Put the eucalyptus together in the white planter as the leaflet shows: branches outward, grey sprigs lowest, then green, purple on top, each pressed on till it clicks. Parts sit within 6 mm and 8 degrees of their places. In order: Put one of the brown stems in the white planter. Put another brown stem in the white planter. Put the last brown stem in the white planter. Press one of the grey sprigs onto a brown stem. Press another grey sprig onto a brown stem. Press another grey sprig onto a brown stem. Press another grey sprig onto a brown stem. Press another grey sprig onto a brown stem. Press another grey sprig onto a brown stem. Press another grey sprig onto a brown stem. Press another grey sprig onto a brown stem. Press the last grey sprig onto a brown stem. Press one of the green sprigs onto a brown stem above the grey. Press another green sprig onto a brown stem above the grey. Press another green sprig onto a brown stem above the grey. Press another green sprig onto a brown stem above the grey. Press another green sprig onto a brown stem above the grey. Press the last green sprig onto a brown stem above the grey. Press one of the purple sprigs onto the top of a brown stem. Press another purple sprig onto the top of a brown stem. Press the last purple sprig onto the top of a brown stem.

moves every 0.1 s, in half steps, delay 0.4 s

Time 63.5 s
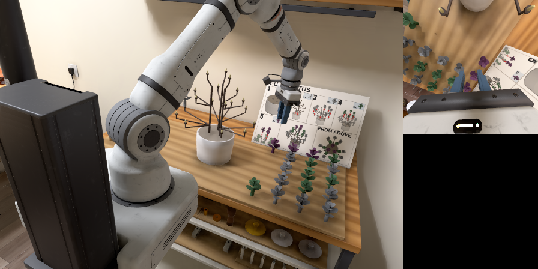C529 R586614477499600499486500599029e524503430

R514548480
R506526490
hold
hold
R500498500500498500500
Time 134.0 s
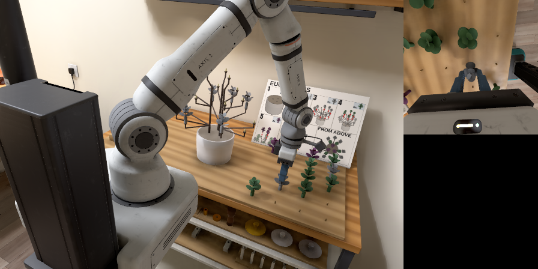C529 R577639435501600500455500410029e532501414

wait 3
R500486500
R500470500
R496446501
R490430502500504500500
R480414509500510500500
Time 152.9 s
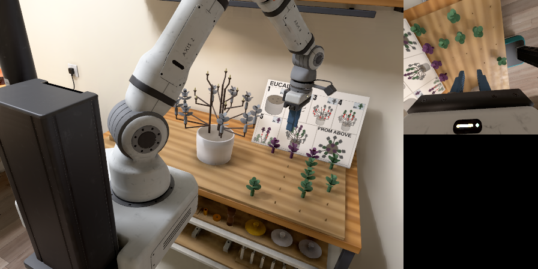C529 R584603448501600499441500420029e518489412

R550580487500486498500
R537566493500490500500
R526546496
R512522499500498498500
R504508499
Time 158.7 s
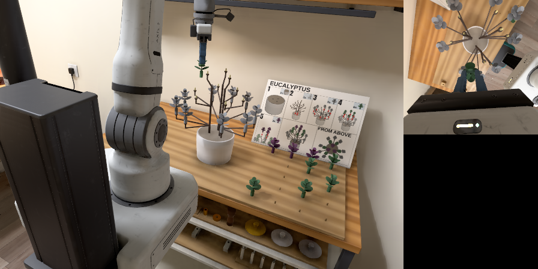C529 R501562492501600499506499400019e474474408

hold
hold
R500502500
R500504498
R497506497
R498508499
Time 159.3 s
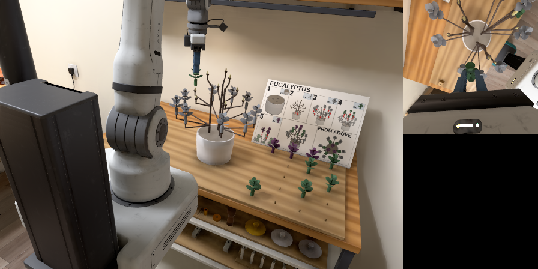C529 R499567492501600499507499400019e474475409

R500510500
R500512500
R500512500
R500510500
R500512500
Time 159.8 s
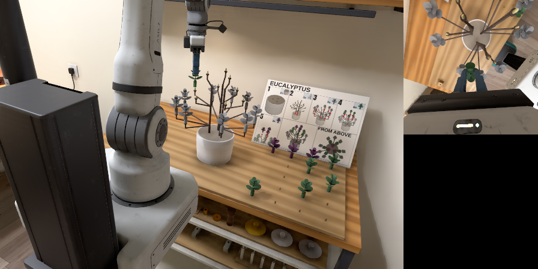C529 R498569492501600499507499400019e474475410

R500512500
R500512498
R501516498
R501520498
R502500501500500500500
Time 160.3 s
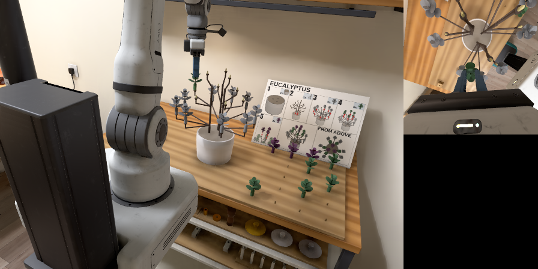C529 R498572492501600500507500400019e475475410

R502498500498500500500
hold
hold
hold
hold
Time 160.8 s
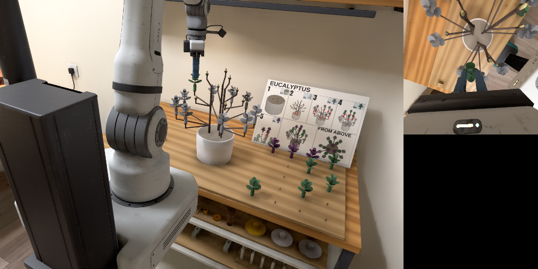C529 R498572492501600500507500400019e475475410

R500500498500500500510
R500500498498500500500
hold
hold
hold
hold
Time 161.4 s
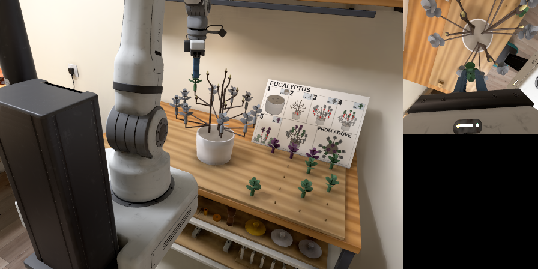C529 R498572492502600500507500400022e475475410

R500476498
R502452500
R509442502500504500500
R522450507500510500500
R549458517500520500500
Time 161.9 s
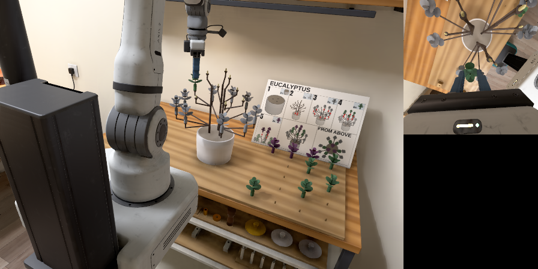C529 R498572492501600499507499400029e475475410

R576462522500530500500
R592468523500536500500
R598478521500538500500
R597496517500540500500
R596512513500540500500
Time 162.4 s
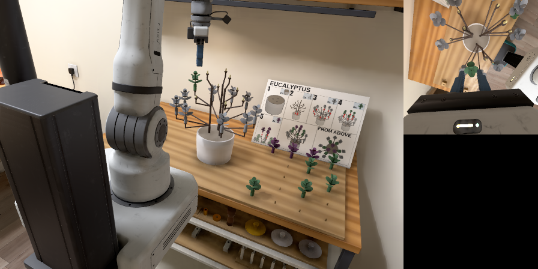C529 R507558495501600499494499400029e477475410

R595532507501540498500
R594548504501540498500
R590564498500540498500
R587572495500538500500
R586578491500538500500
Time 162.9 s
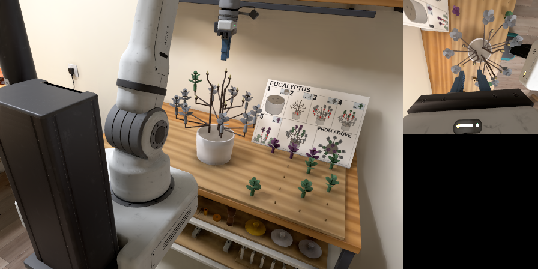C529 R529557499500600499464499407029e487480420

R583580486501538498500
R582582482500538498500
R581582478500538498500
R582582473500538500500
R581580468502538500500
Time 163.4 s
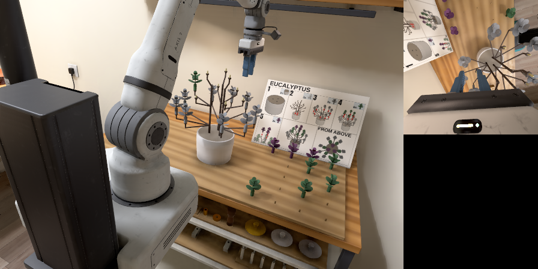C529 R551574498500600499435499424029e500487428

R580578464501538498500
R579576460500538498500
R578574456500540498500
R576574450500540500500
R575570446501540498500
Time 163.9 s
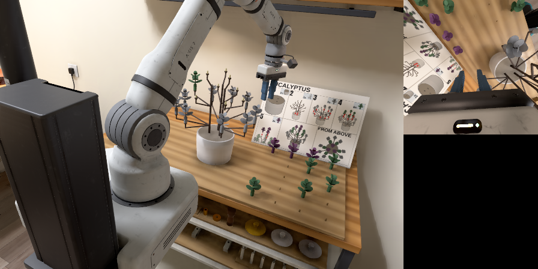C529 R572595492500600499414499449029e515497432

R574568442500538498500
R573566437500538498500
R572564433500540500500
R568558432500538500500
R562550435500534500500
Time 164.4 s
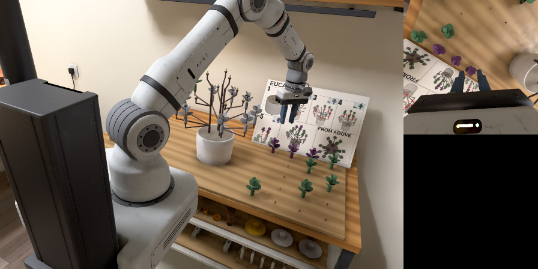C529 R591614480500600499402500482029e530508431

R547540447500526498500
R532530461500520498500
R516516480
hold
hold
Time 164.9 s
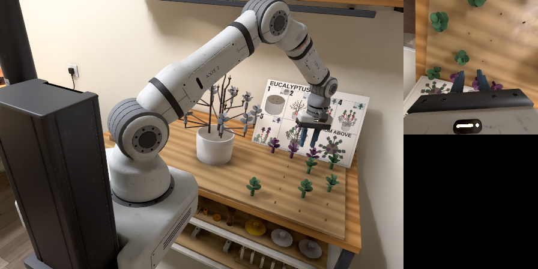C529 R609629463499600499401500515029e542519426

hold
hold
hold
R498508500
R498518500
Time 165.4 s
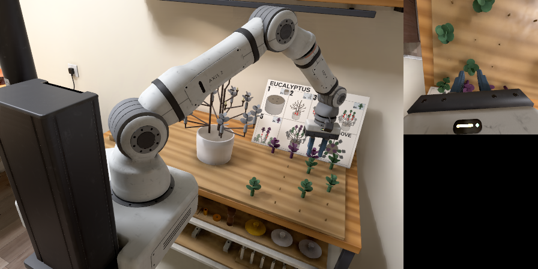C529 R612631461500600499402500520029e544520425

R498528500
R500532500
R500528500
R500522500
R500512500
hold
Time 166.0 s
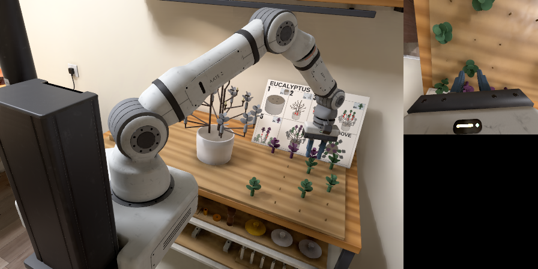C529 R611635461500600499402500519029e545523426

hold
R500500500500500500471
hold
hold
hold
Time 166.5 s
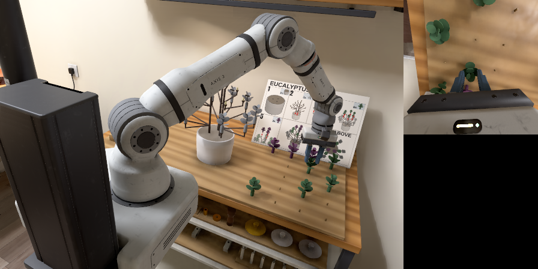C529 R611639461500600499402500519029e546524426

hold
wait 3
R500488500
R498472499
R487452497500504500500
R469438493500510500500
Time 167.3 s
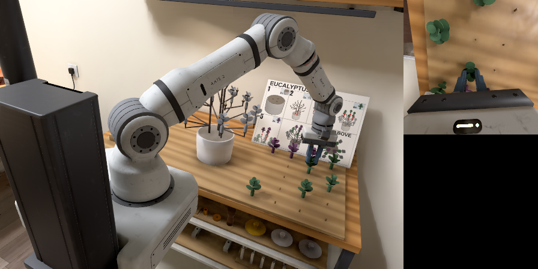C529 R611639461500600499402500519019e546524426

R446424489500518500500
R431414486500522500500
R422408486500526500500
R421408489500526502500
R419408491500526502500
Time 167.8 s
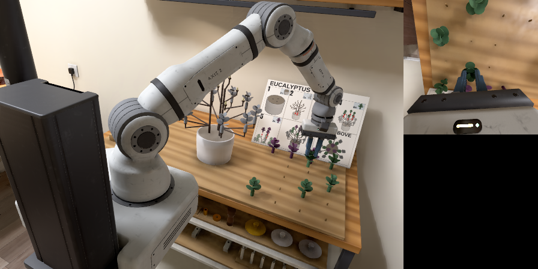C529 R606627460500600499403501526019e540514424

R419406491500526502500
R420406493499526502500
R419406495499526502500
R417408498499526502500
R416410500500528500500
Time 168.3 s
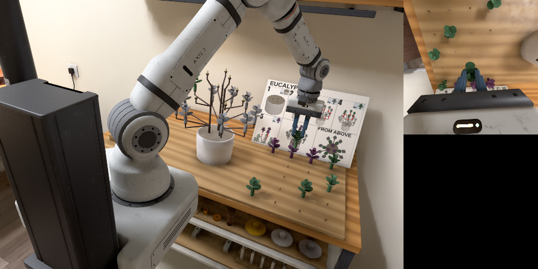C529 R586604457501600500411501546019e520493417

R412414503500530500500
R409420506500530502500
R403428508500532502500
R396436511500536502500
R389448517500538502500
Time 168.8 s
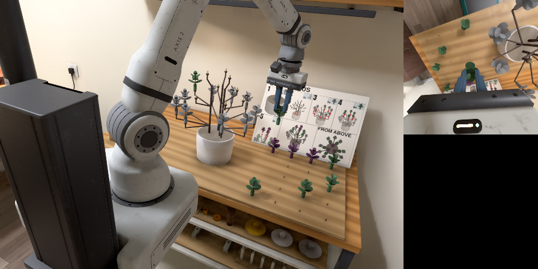C529 R566582456501600499425501566019e499479408

R386460522500538502500
R385474526500538502500
R382482531500540502500
R381490536500540502500
R384496541500540502500
